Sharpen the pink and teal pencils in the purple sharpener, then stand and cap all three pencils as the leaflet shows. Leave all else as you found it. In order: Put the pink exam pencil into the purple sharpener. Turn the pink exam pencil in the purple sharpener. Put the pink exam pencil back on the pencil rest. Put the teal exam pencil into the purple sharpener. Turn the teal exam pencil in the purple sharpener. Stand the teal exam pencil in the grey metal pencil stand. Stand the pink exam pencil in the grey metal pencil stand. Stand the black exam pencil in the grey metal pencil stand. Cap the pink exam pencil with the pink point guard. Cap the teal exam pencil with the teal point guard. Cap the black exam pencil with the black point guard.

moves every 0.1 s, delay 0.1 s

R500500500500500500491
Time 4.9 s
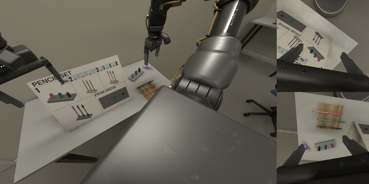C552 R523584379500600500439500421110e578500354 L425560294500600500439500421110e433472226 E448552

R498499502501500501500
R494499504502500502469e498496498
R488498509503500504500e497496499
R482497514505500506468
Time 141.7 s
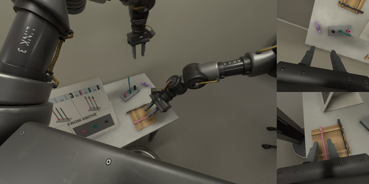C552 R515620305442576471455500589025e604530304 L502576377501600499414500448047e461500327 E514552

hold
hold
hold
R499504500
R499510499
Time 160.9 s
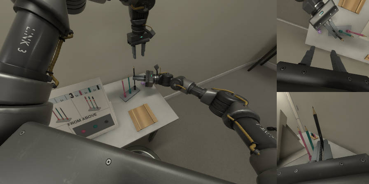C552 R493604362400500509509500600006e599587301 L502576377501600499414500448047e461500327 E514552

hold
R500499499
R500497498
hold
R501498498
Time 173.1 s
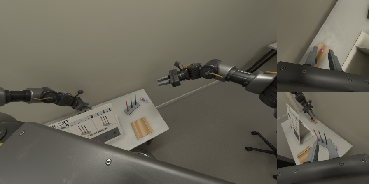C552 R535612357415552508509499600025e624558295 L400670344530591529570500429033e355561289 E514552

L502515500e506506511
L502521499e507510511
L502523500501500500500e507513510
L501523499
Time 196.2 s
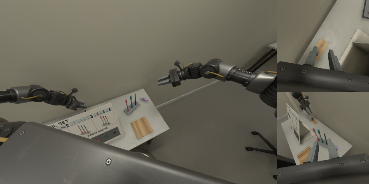C552 R535611357415552508509499600025e624557295 L394662340530591529570500429032e351557279 E514552

L491514498
L498506499
hold
hold
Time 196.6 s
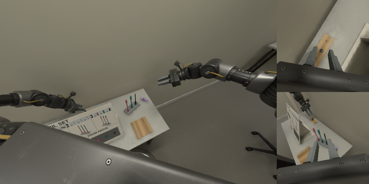C552 R535611357415552508509499600025e624557295 L389669339530591529570500428032e352558281 E514552

hold
L500500500
L500502500
L500506500
L500512499500500499500
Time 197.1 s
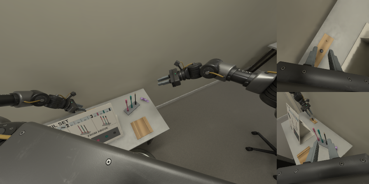C552 R535611357415552508509499600025e624557295 L389669339529591529570500428032e352559281 E514552

L500519499
L500523500e506510513
L501524500e508512516
L501521500
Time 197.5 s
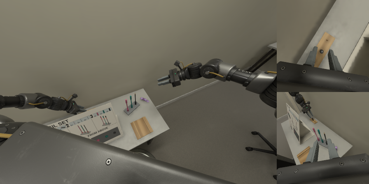C552 R535611357415552508509499600025e624557295 L389676339530591529570499428032e354562284 E514552

L500518499
L499513499
L500508500
hold
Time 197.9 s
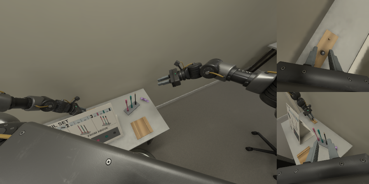C552 R535611357415552508509499600025e624557295 L389684339530591529570499428032e356566289 E514552

L500501500
hold
L500500500500500500468
hold
hold
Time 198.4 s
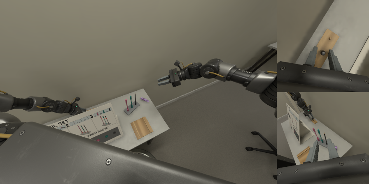C552 R535611357415552508509499600025e624557295 L389685339530591529570500428032e356567289 E514552

hold
hold
hold
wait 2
L500496500
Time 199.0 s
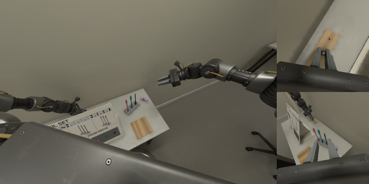C552 R535611357415552508509499600025e624557295 L389685339530591529570500428012e356567289 E514552

L501491500
L501483500
L503477501
L510470502
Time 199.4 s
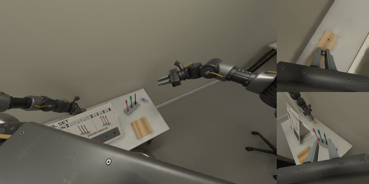C552 R535611357415552508509499600025e624557295 L390681339530591529570500429012e355564287 E514552

L519464504
L531459507
L542456510
L550457512500501500500
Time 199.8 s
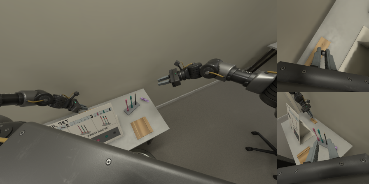C552 R535611357415552508509499600025e624557295 L397668340530591529570500429012e353559283 E514552

L555459513500504501500
L558462513499509502500
L559465513499513503500e522498543
L562468513498518504500
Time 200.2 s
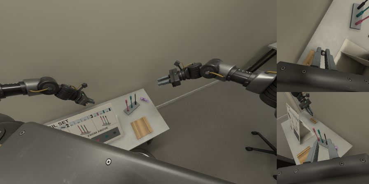C552 R535611357415552508509499600025e624557295 L417651345531591528566501425012e355558290 E514552

L562471513498522505500
L565473513498526505500
L566476513498529505500
L566479512497533504500
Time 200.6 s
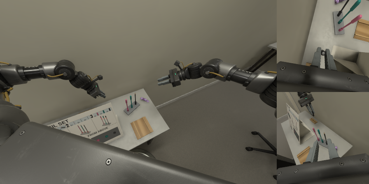C552 R535611357415552508509499600025e624557295 L442639351532593517542502409012e369556311 E514552

L567482512497536502500
L567487511497538500500e566487544
L566491510497539499500
L562497510497540497500
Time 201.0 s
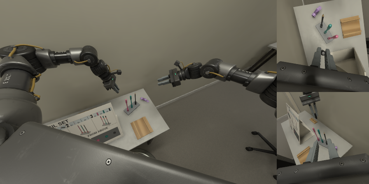C552 R535611357415552508509499600025e624557295 L468632356532595497494499400012e393552331 E514552

L557503509497539495500
L547511507498535493500
L535515505498530493500
L521515503499521495500
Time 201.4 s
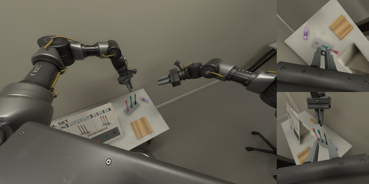C552 R535611357415552508509499600025e624557295 L491633359530592477445497417012e420550342 E514552

L510510501500512497500
L503506500
hold
L499500500500500500500
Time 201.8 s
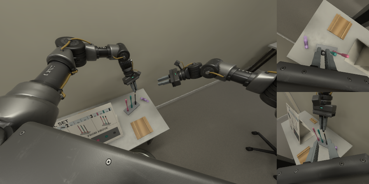C552 R535611357415552508509499600025e624557295 L497637360529591470429500430012e431552344 E514552

hold
hold
L499501500
L499504500
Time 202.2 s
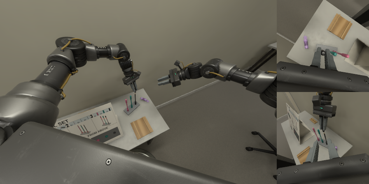C552 R535611357415552508509499600025e624557295 L497637360529591470429500430012e431552344 E514552

L498506500
L499506500
L499506500
L500506500
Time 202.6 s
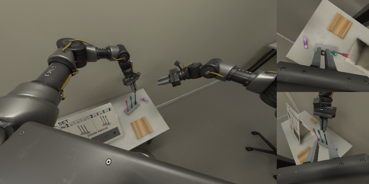C552 R535611357415552508509499600025e624557295 L496639361529591470429500430012e431553344 E514552

L500506500
L501506500
L500506500
L500506499
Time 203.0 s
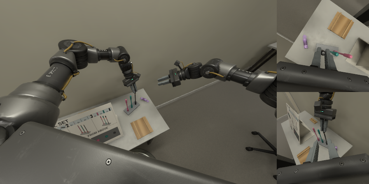C552 R535611357415552508509499600025e624557295 L496642361529591470429500430012e431555344 E514552

L500506499
L500506499
L500506500
L500506500
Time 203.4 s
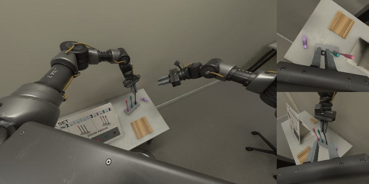C552 R535611357415552508509499600025e624557295 L496645360529591470429499430012e432556344 E514552

L500506500
L500506500
L500506500
L501506500
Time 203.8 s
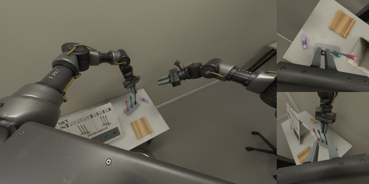C552 R535611357415552508509499600025e624557295 L496647361529591470429499430012e432558344 E514552

L500506500
L500505500
L500504500
L500504499
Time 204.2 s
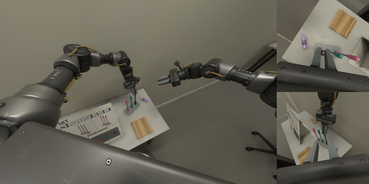C552 R535611357415552508509499600025e624557295 L496649361529591470429500430012e433559344 E514552

L500503499
L500500500
L499500500500500500500
hold
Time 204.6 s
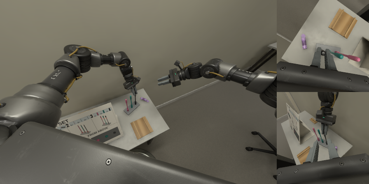C552 R535611357415552508509499600025e624557295 L496650361529591470429500430012e433560344 E514552

L500500500
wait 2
L500500500500500500520
L499500500
hold
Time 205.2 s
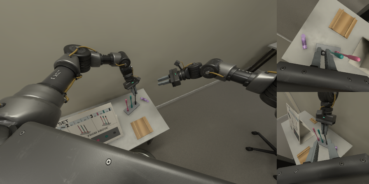C552 R535611357415552508509499600025e624557295 L496650361529591470429500430012e433560344 E514552

hold
hold
hold
L500495500
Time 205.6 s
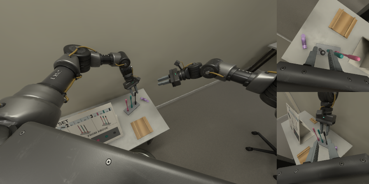C552 R535611357415552508509499600025e624557295 L496650361529591470429500430032e433560344 E514552

L499489500
L498479500
L497472496
L495467486
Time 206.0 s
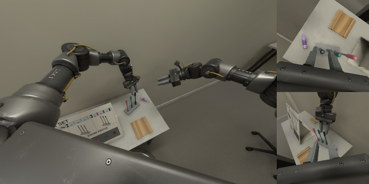C552 R535611357415552508509499600025e624557295 L496644360529591470429500430032e430555344 E514552

L492467475
L490472467
L490478465
L493485473
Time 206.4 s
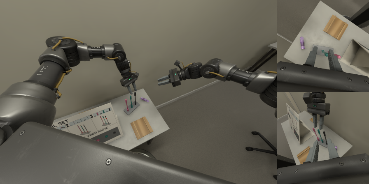C552 R535611357415552508509499600025e624557295 L493633352529591470429500430032e422550343 E514552

L496492484
L499497493
hold
L500500499
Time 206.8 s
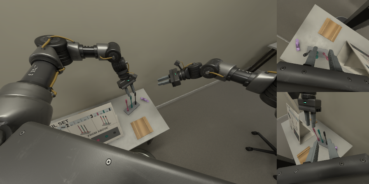C552 R535611357415552508509499600025e624557295 L491629345530591470429500430032e416549341 E514552

hold
hold
L500500500
hold
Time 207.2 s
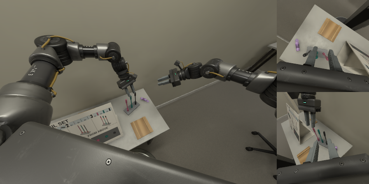C552 R535611357415552508509499600025e624557295 L491629344530591470429500430032e416549341 E514552

hold
hold
hold
hold
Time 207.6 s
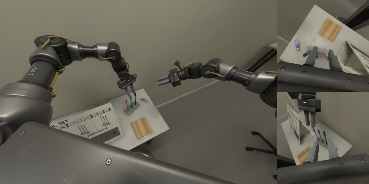C552 R535611357415552508509499600025e624557295 L491629344529591470429500430032e416549341 E514552

hold
hold
hold
hold
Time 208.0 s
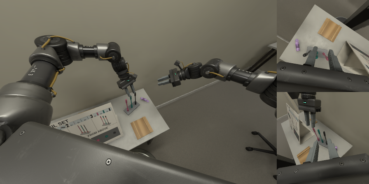C552 R535611357415552508509499600025e624557295 L491629344530591470429500430032e416549341 E514552

done
